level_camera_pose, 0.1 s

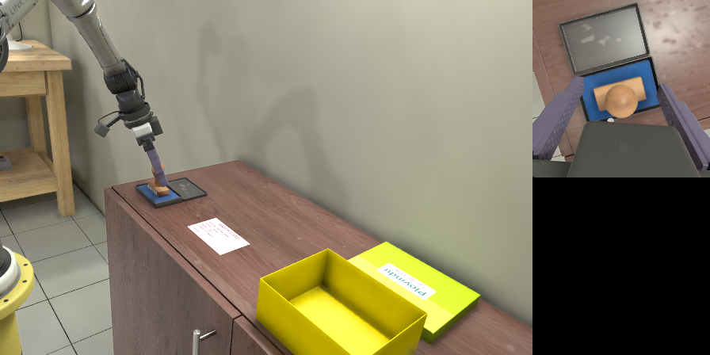R -211 431 939, 33 94 12, 34 0 -94, 80. Camera 1294, 4 41 91, 99 -10 0
R447608485533594512534500406080

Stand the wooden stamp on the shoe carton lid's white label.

R447608485533594512534500406040
